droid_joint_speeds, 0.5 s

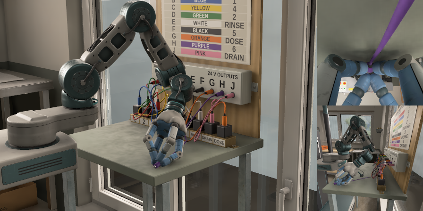R joints 3 19 39 121 53 45 57, 312 -271 23, -69 -33 -64, -12 -83 55, 9, tips 0 -18 155, 18 0 155, 0 10 153, -9 0 153. Torso joints 576. Base. Camera -643 -1367 523, 64 73 -23, 75 -66 -2

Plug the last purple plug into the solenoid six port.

[-0.01, 0.11, -0.52, 0.16, -0.13, 0.09, -0.12, 1.00, 0.000, -0.015, 0.007, 0.023, 0.000, 0.013, 0.000, 0.021, 0.014, -0.022, 0.000, 0.013, 0.001, 0.000, 0.000, 0.000]
